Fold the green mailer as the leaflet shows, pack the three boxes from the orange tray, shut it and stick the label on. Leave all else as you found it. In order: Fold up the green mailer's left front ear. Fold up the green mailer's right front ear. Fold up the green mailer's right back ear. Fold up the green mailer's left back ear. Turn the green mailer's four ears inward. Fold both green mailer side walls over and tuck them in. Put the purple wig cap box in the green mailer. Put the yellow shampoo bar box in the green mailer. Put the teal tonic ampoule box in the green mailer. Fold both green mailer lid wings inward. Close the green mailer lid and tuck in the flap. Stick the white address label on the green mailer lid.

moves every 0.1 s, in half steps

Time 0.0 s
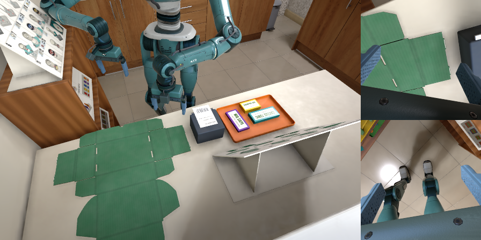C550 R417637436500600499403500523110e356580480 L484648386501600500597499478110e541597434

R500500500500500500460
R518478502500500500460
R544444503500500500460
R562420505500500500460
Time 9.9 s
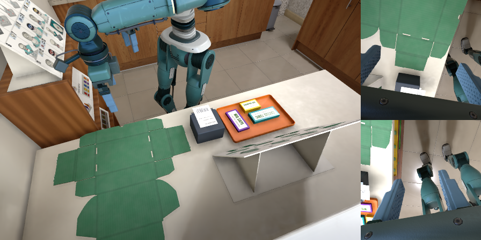C550 R448599426500600500434500576051e390556472 L446599358500600500472500596110e517537382

hold
R500506500 L503506500
R500514500e498514501 L501514502e498508501
R500524500e498526501 L500524500e497520502
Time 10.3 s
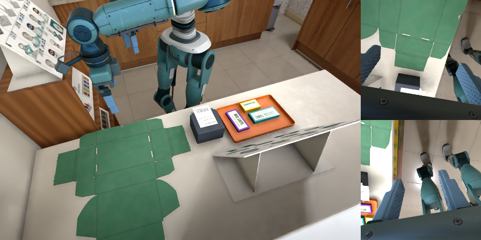C550 R448601426500600500434500576051e390557472 L446602358500600500472500596110e517538382

R500530500e498534501 L499530498e498532501
R500538500e498538501 L499538498e500540500
R500548500e498546501 L500548500e500546500
R500556500e498552501 L500556500e499550498
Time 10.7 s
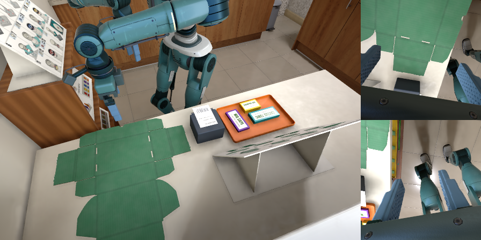C550 R448611426500600500434500576051e390566472 L446611358500600500472500596110e517546382

R500552500e498548501 L500552500e499546498
R500542500e498542501 L500542500e500540500
R500538500e498540501 L500536500e500540500
R500540500e498540501 L500540500e500542500
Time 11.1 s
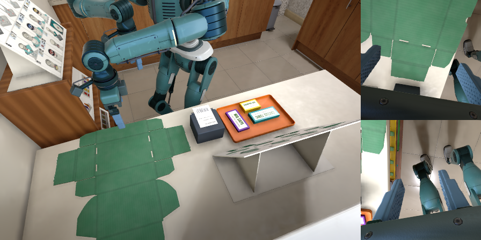C550 R448620426500600500434500576051e390576472 L446621358500600500472500596110e517555382

R500542500e498542501 L500544500e500542500
R500542500e498542501 L500544500e500542500
R500540500e498542501 L500540500e500542500
R500542500e498542501 L500540500e500542500
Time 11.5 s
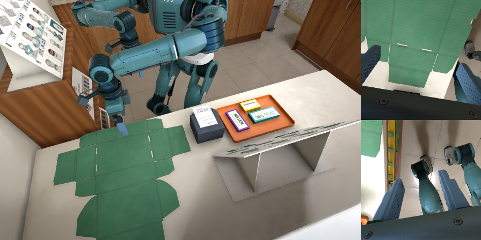C550 R448629426500600500434500576051e390585472 L446630358500600500472500596110e517565382

R500540500e498542501 L500540500e500542500
R500542500e498542501 L500542500e500542500
R500542500e498542501 L500542500e500542500
R500544500e498544501 L500544500e500544500
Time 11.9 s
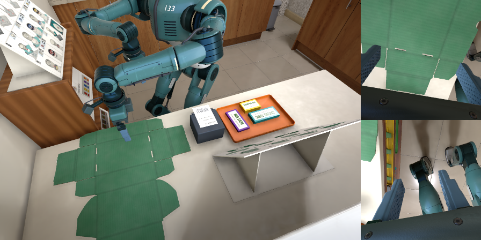C550 R448639426500600500434500576051e390594472 L446639358500600500472500596110e517574382

R500544500e498544501 L500544500e500544500
R500542500e498542501 L500542500e500542500
R500542500e498544501 L500542500e500542500
R500540500e500542500 L500540500e500542500
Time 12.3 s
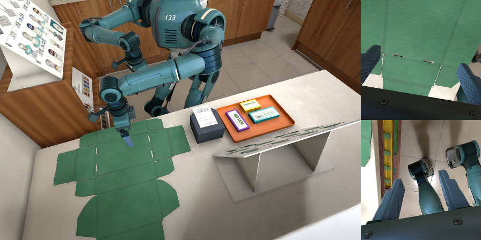C550 R448648426500600500434500576051e390603472 L446649358500600500472500596110e517583382

R500542500e500542500 L500542500e500542500
R500542500e500542500 L500542500e500542500
R500542500e500542500 L500542500e500542500
R500540500e500540500 L500538500e500540500
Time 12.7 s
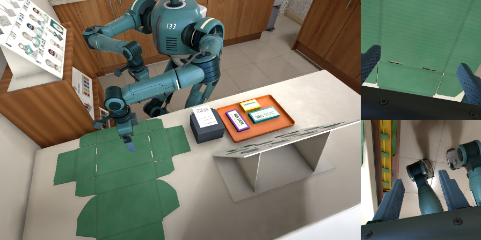C550 R448657426500600500434500576051e390612472 L446658358500600500472500596110e517592382

R500532500e500536500 L500532500e500536500
R500524500e500532500 L500526500e501532502
R500514500 L500516500e501520502
hold
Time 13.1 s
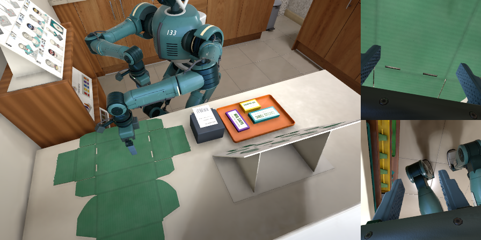C550 R448661426500600500434500576051e390619472 L446662358500600500472500596110e517599382

R502502499
hold
hold
hold
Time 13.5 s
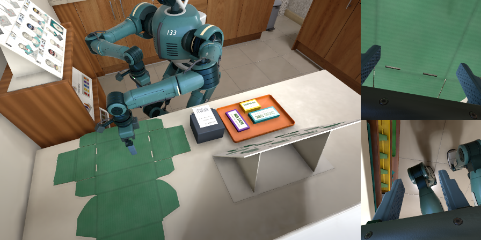C550 R448662426500600500434500576051e390619472 L446662358500600500472500596110e517599382

L502522499
L502544499
L502554499
L503550500
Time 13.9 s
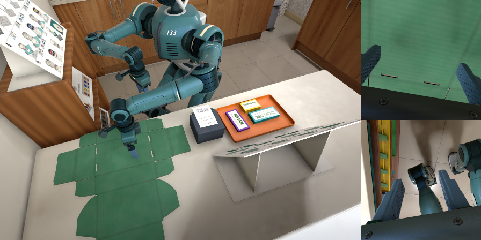C550 R448662426500600500434500576051e390619472 L446671357500600500472500596110e516602381

L501540502500498500500
L500528500
L500520500
L500518500
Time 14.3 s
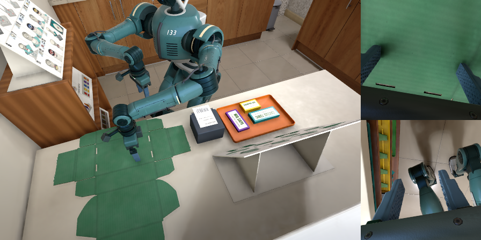C550 R448662426500600500434500576051e390619472 L447677357500600500472500596110e516605381

L500512500
hold
hold
L506510474502514499500
L512510447500526500500
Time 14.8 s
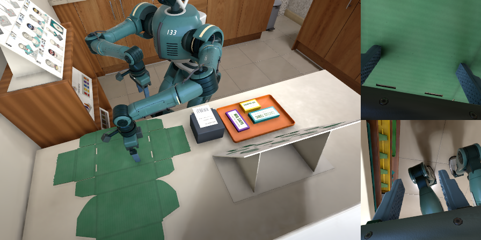C550 R448662426500600500434500576051e390619472 L447677356500600500475500597109e516606380

L522512438500530500500
L528512439500532500500
L534512444502534499500
L536512447502534499500
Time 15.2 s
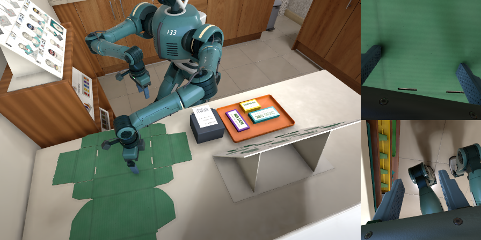C550 R448662426500600500434500576051e390619472 L452677344500600500498500600109e516609380

L539512455500532500500
L543512460500532500500
L547512466502534499500
L550512470500534497500
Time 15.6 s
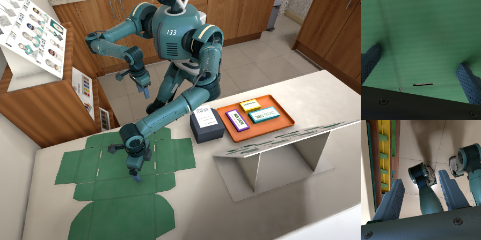C550 R448662426500600500434500576051e390619472 L459677336500600500522500598110e519610379

L547512476502532499500
L547512484500532497500
L545512490500532497500
L541512495499534498500
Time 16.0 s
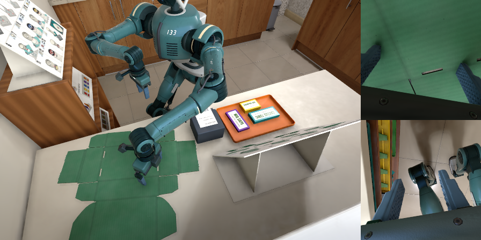C550 R448662426500600500434500576051e390619472 L468677332500600500544500590110e525611379

L536512502499534498500e529494499
L531512505500534497500e526496501
L527512510500534497500
L516512518500534500500
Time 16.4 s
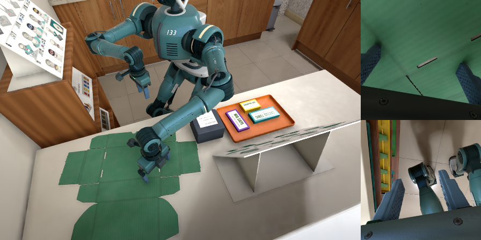C550 R448662426500600500434500576051e390619472 L472677334500600500564500577109e531610379

L501512529500534500500
L489512537500532497500
L478512548502528499500
L468512552501522502500
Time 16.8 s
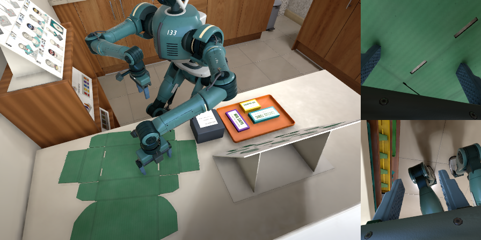C550 R448662426500600500434500575051e391619472 L470677340500600499580500560110e533609379

L477512536503514500500
hold
hold
L498512504500500500500
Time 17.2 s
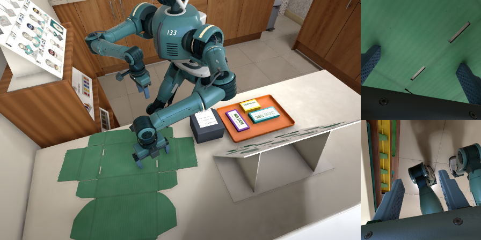C550 R448662426500600500434500575051e390619472 L467677344500600500583500556110e532609379

hold
hold
R478504462491486504460 L499494506503500500460
R457508422481470508460 L501478509503496500460
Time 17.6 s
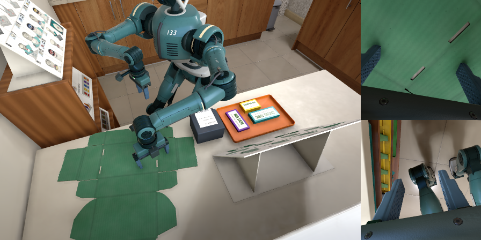C550 R446662423499600498432501573046e390619472 L467676345501600500583499556109e532609379

R448510407478464511460 L512470514500490500460
R451510407478464511463 L523478523500484500460
R451510407478464511500 L530486528500480500460
R448510407478464511500 L531492530500478500460
